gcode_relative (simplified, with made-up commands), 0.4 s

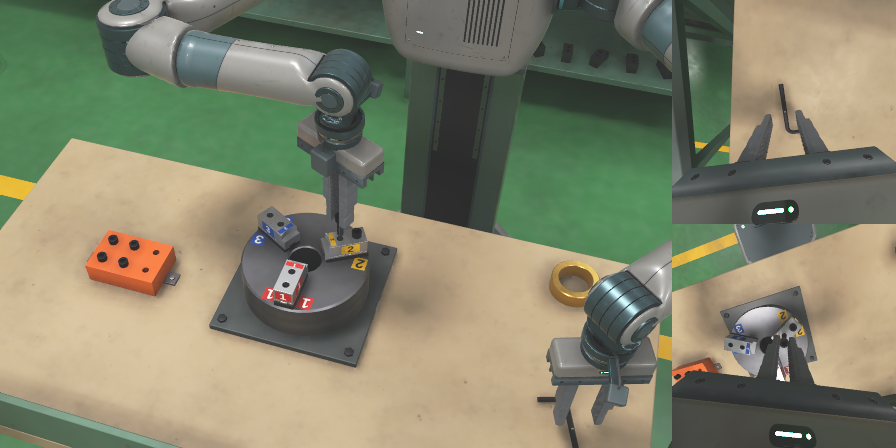R 518 -94 173, 0 0 -100, 43 90 0, 16. L 679 316 45, 0 0 -100, 32 -95 0, 44. Base. Camera 1361 171 1137, -63 -20 -75, -30 95 -1

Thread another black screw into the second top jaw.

T1 G91 G1 X0.7 Y0.4 Z-27.3 A-0.1 B-0.2 C-0.8 S0.0
